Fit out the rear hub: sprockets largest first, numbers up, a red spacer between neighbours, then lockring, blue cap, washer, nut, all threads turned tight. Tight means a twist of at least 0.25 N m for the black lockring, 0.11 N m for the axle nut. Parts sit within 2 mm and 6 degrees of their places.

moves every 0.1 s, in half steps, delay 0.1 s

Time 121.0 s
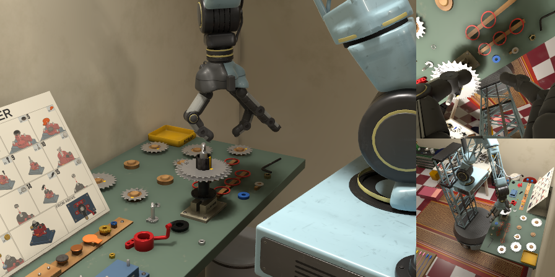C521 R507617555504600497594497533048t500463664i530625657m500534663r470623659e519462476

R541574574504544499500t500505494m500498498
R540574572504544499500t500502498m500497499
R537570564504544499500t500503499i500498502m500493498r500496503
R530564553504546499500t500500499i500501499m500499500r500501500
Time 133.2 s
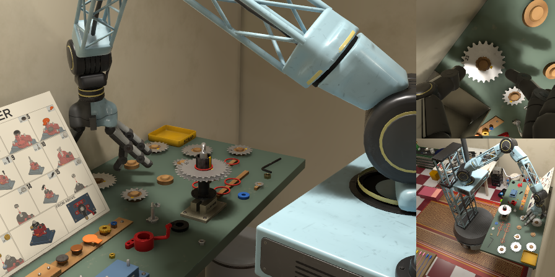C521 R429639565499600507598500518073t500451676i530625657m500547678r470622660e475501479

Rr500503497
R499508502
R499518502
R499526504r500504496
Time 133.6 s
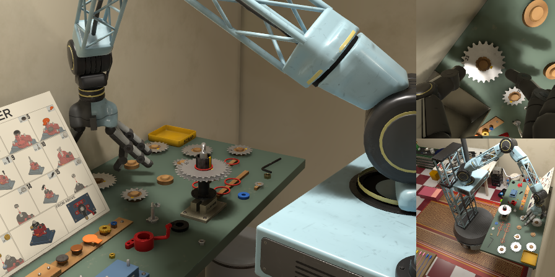C521 R429639565499600507598500518073t500451676i530625657m500547678r470622660e475501479

R497530503r500504496
R499526502
R499520502
R499512502
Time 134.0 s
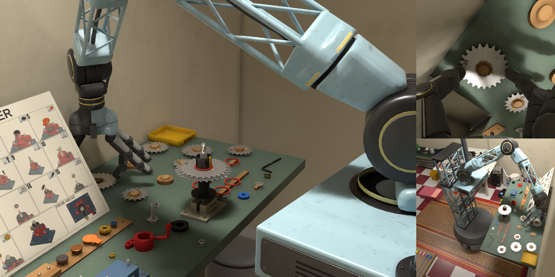C521 R429645566499600507598500518073t500451676i530625657m500547678r470622659e473505481

hold
R500506500t500503495m500496495r500503497
R500508500t500505492m500495493
Rt500505493m500494493
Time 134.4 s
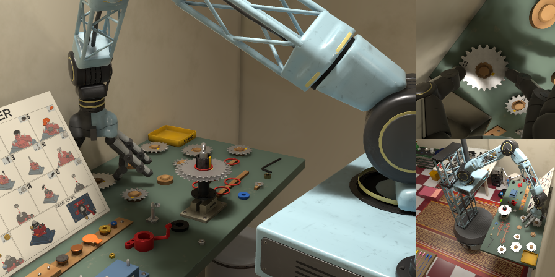C521 R429646566499600507598500518072t500452675i530625657m500547677r470622660e473505481

Rt500503500m500496500r500503497
Rt500506503i500496504m500489502r500501499
Rt500510502i500493506m500483500r500497502
Rt500511500i500493506m500482498r500494505
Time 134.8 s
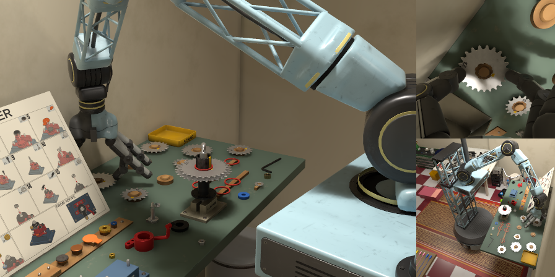C521 R429646566499600507598500518070t500453672i530624657m500546674r470620661e473506481

Rt500512498i500492506r500493505
Ri500492506m500483496r500495504
Ri500492506r500496503
Ri500492505r500494504
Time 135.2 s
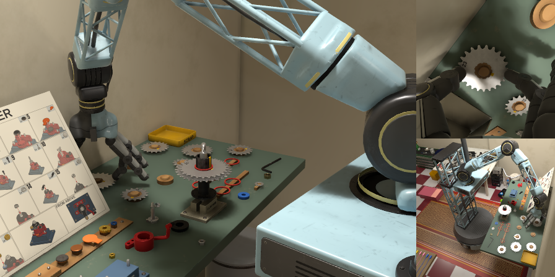C521 R429646566499600507598500518069t500452673i530615665m500544675r470612668e473505481

R502502501i500492505r500497502
R502500501i500492505
R500496500i500492504r500499501
R501488498
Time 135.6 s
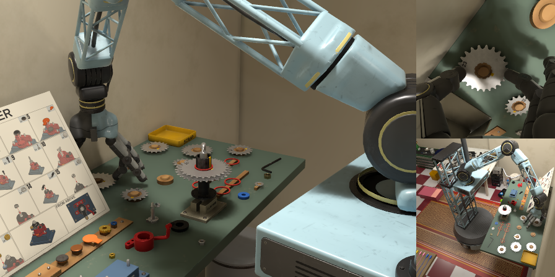C521 R429646566499600507598500518069t500452673i530605672m500544675r470607671e473505481

R501476498
R501462498i500495502r500501499
R501464498
hold
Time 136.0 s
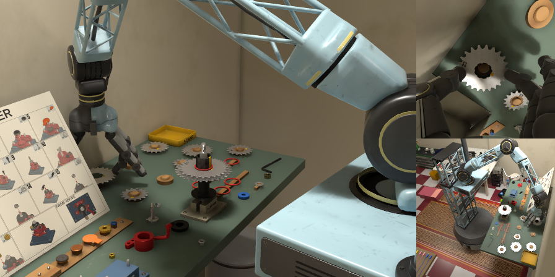C521 R429641566499600507598500518069t500452673i530598675m500544675r470606671e474502480

Rr500497502
R500502500
hold
hold
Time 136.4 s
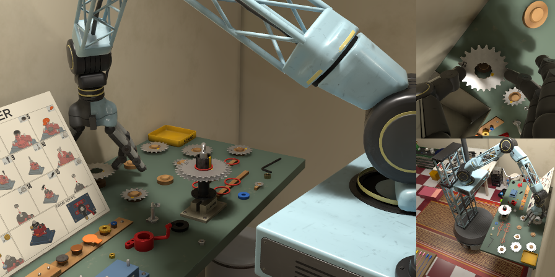C521 R429639565499600507598500518069t500452673i530595676m500544675r470605672e475501479

R503490499r500500499
R510476495500502500500
R526462488500504500500r500499500
R542456479500506500500r500495503
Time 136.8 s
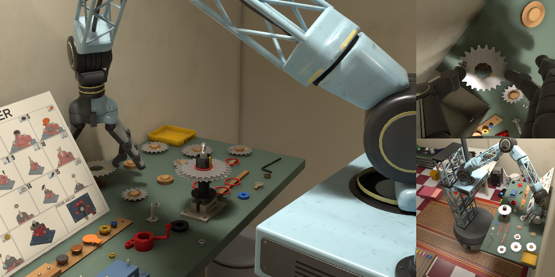C521 R430636565499600507598500517069t500452673i530595676m500544675r470603672e476499478

R559450470500508500500r500493503
R570446464500510500500
R575448461498510499500
R577450462499510497500r500497501
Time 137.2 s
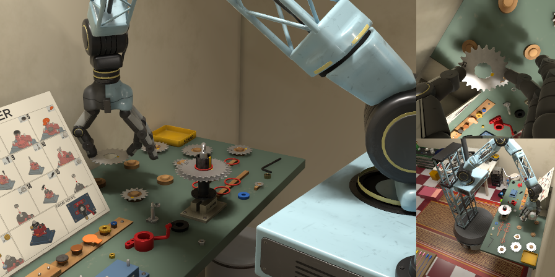C521 R442625559498600507599501512069t500452673i530595676m500544675r470597675e484487471

R577452462499510497500
R577450462499508497500
R577450462499508497500
R578452460499510497500
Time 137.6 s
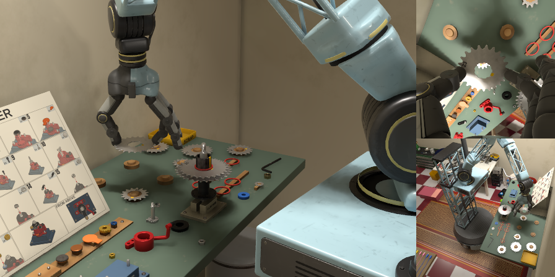C521 R458614551499600507600501505069t500452673i530595676m500544675r470595676e496473463

R578452460498510499500
R577450462498510499500
R579450462499510497500
R577454462499510497500e578458460
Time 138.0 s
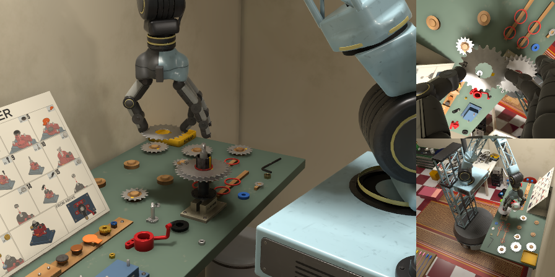C521 R475603543499600507600501497070t500452673i530595676m500546675r470594676e512462455

R580472461499510497500
R577498462499510497500
R557538471499510497500
R531570484499508497500
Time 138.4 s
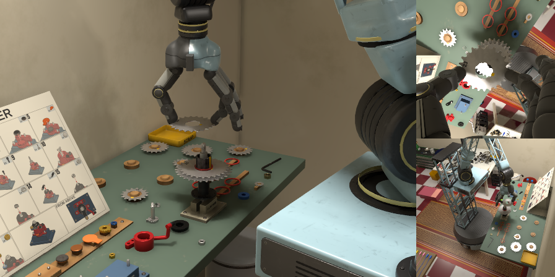C521 R492597534500600507599501490070t500452673i530595676m500546675r470594676e529454449

R511576493499508497500
R504562499500508500500
R504540501
R500524500500502500500
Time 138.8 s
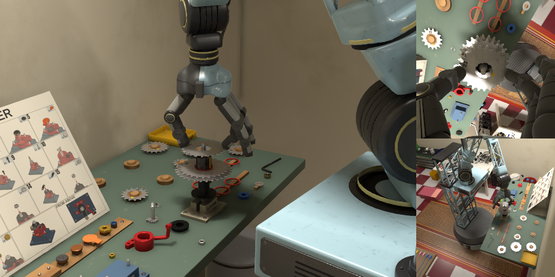C521 R496611532501600506599500484070t500452673i530595676m500546675r470594676e520457453

hold
R500504500
hold
hold
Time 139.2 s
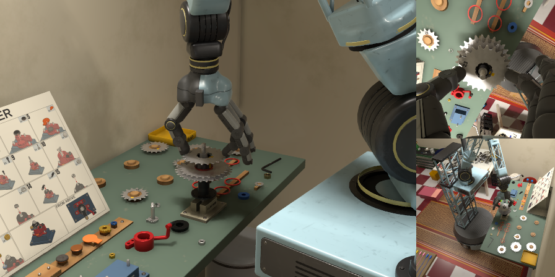C521 R496614532501600506598500483070t500452673i530595676m500546675r470594676e518459454

hold
R497500501
R497502501502498501500
R497506501
R500508500
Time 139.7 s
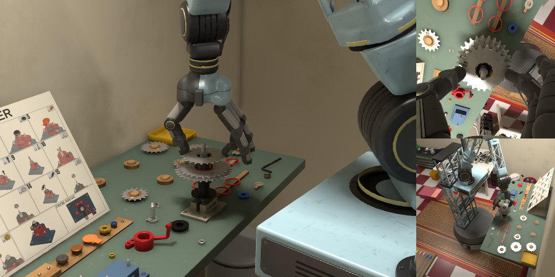C521 R496614532501600507599500483070t500452673i530595676m500546675r470594676e518459454

hold
hold
hold
R500510500
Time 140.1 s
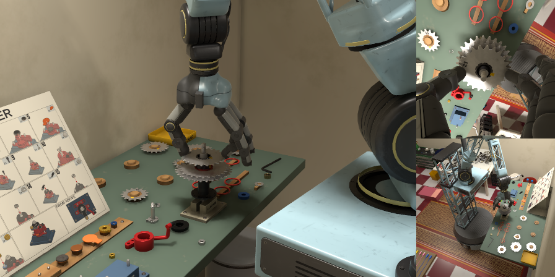C521 R496615532501600507599500484070t500452673i530595676m500546675r470594676e517459454

R500520500
R500524500
R500522500
R500516500
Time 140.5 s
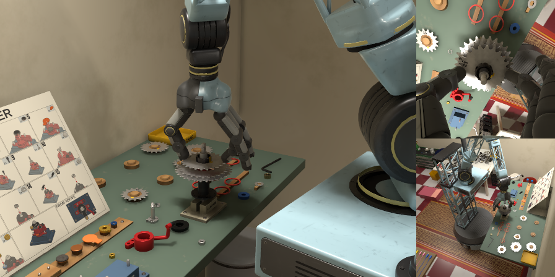C521 R496618532501600507599500484070t500452673i530595676m500546675r470594676e515460456

R500512500t500509499m500486498
Rt500503500m500495500
Rt500500501m500500501
Rt500499501m500501501
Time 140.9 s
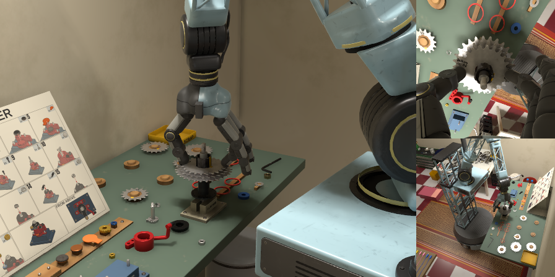C521 R496620532501600507599500484070t500452673i530595676m500546675r470594676e514461457

Rt500499501m500502502
R500502500t500498502m500502502
Rt500486502i500529482m500499502r500529482
Rt500491502i500523486m500492500r500524486
Rt500497501i500509495m500486499r500510494
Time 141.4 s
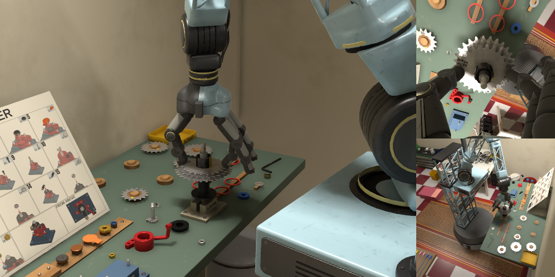C521 R496620532501600507599500484077t500446676i530610668m500547678r470609669e514461457

Ri500497502r500492505
Ri500497502m500483495r500492505
Rt500504500i500499500m500483494r500492505
Rt500505500m500483491r500492505
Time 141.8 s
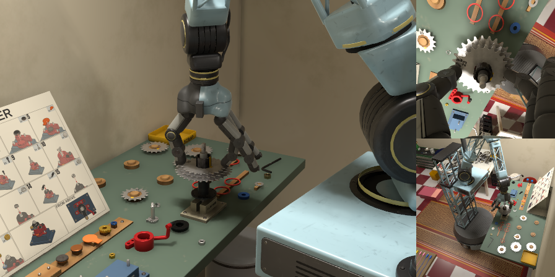C521 R496620532501600507599500484076t500444676i530608670m500543677r470608669e514461457

Rt500502500i500501499m500487492r500492505
Rt500499500m500490494r500491504
Rt500497500i500506496m500492496r500496502
Ri500506496m500493497r500501499
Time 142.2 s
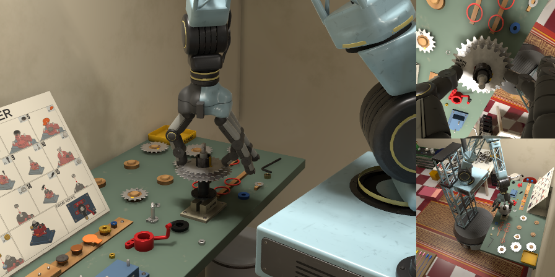C521 R496620532501600507599500483076t500445676i530603673m500544672r470598675e514461457

R496500501t500496500i500513491m500498501r500509495
Rt500494500i500511492m500508505r500519489
Rt500493499i500518486m500515506r500518489
Rm500515504r500516489
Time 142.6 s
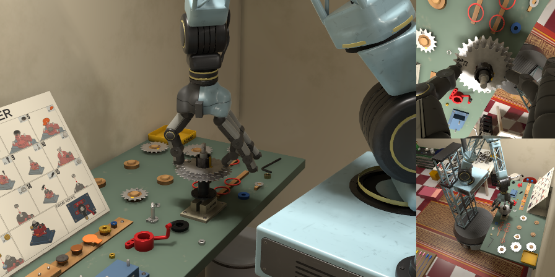C521 R496620532501600507599500484085t500441676i530610669m500549675r470611667e514461457

R500500500m500509502r500510491
Ri500508493
Ri500505496
hold
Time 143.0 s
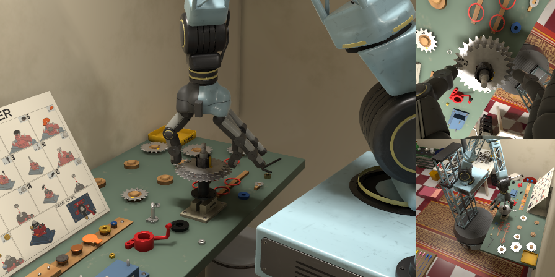C521 R496619532501600507599500484101t500437676i530623659m500561678r470623658e514461457

hold
hold
R502492511
R503486522t500502500m500498500
R505496540498498499500t500506500m500495500
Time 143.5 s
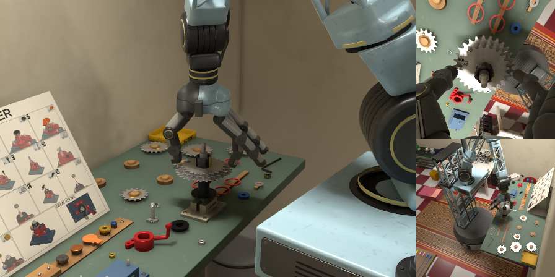C521 R496619533501600507599500484102t500437675i530625657m500561678r470624657e514461457

R505512553498494499500t500509500m500492500
R505522557498490499500t500511500m500490500
R508524556498488499500m500489499
R508524556498490499500t500506501m500488494
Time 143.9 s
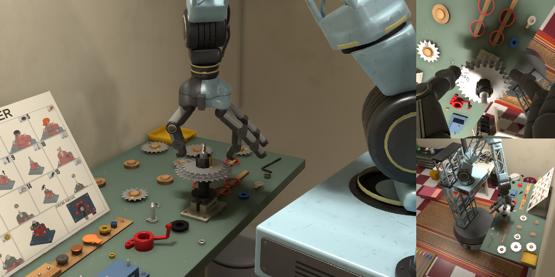C521 R497620543501600506599499488087t500444675i530625657m500554678r470624657e511464464

R506526555498490499500t500505499m500488489
R504528554498490499500t500508494m500489485
R506528555498490499500t500510489m500490488
R506530555498490499500t500511485m500497493
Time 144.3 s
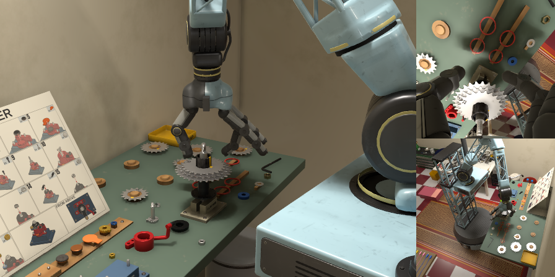C521 R498625555502600504600498496063t500452674i530625657m500538667r470624657e507469476

R505532553498490499500t500511487m500497497
R506534549498490499500t500506496i500499501
R505538546498490499500t500499504i500496503m500495498r500499502
R505546540498490499500t500495503i500500499m500499500r500501500
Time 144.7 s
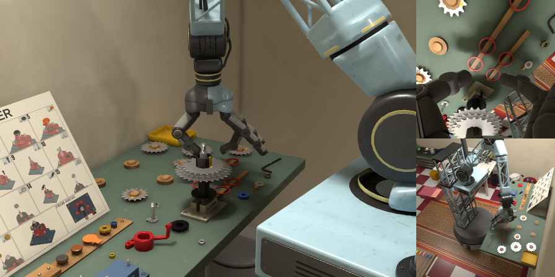C521 R499631566503600502600497504044t500465659i530625657m500532660r470624657e503476488

R504550531498490499500t500499497i500501499
R502544518500494500500t500502495m500501501
R500534506500496500500t500504497
R500520500t500501500i500499501m500497499r500499501
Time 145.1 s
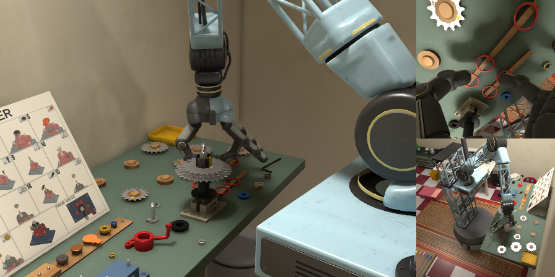C521 R500641573503600500599497510044t500464659i530625657m500531660r470625656e501484498

Rt500502500i500494505m500493497r500496504
Rt500500499i500501500m500501500r500499500
Rt500501499m500503501
R500504500t500501500r500502498
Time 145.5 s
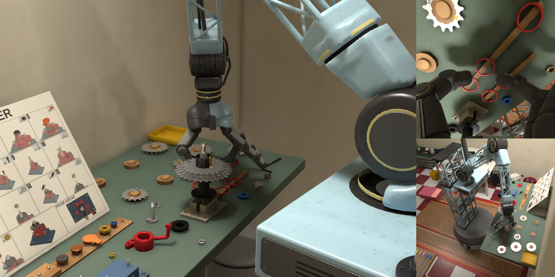C521 R500643573504600500599497511038t500466658i530622659m500527658r470622659e500485499

R501512503
R501522503
R501528503
R501528503
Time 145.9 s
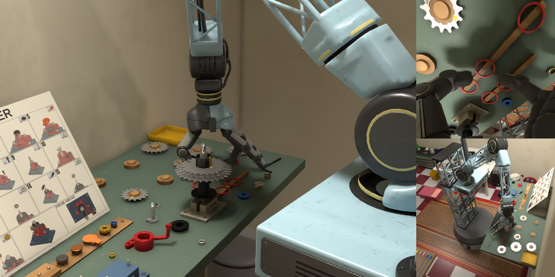C521 R500646573504600500599496511041t500467658i530625657m500531660r470625657e499487501

R500522500
R498514499
R500508500
R500506500t500503500m500499500
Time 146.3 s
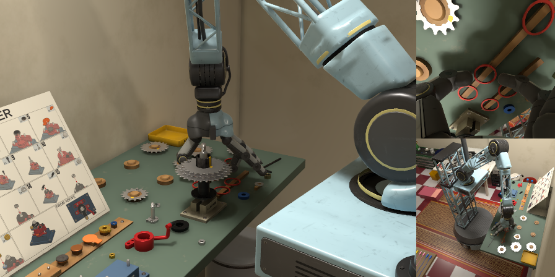C521 R500650573504600500599496511041t500467658i530625657m500531660r470624657e498489503

R500506500t500506500m500495500
Rt500506500
Rm500495500
R502502501t500503500m500495500
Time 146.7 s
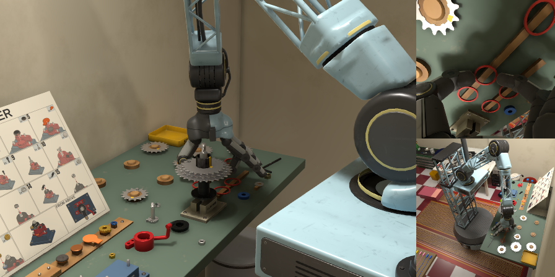C521 R500651573504600500599496511033t500471658i530625657m500528660r470624657e498490503

Rt500499499i500499501m500497499
Rt500501499i500495504m500495498r500495504
Rt500501498i500494505r500493506
Rt500504499i500493506m500494498r500492506
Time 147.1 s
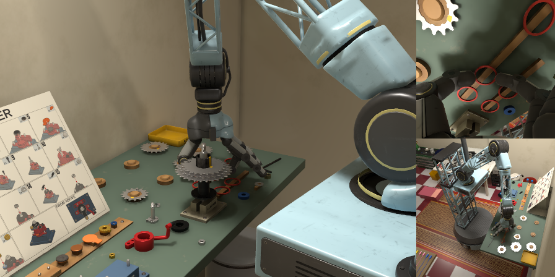C521 R500651573504600500599497511032t500471658i530623658m500526660r470624658e498489503

R500500500i500494505m500493498r500492506
Rt500505498i500492506m500493497r500492506
R500500500i500492506m500492497r500493505
R500500500i500492505r500492505
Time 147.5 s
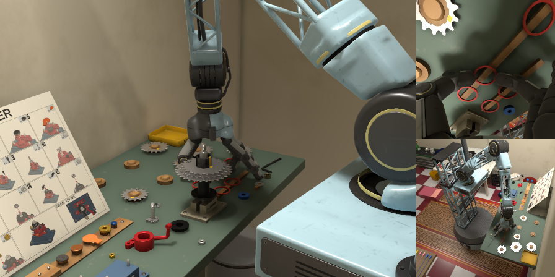C521 R500650573504600500599497511032t500471658i530615665m500526660r470614665e499489503

R500498500i500493504r500493504
R500494500
R500488500i500496502r500496502
R498480499
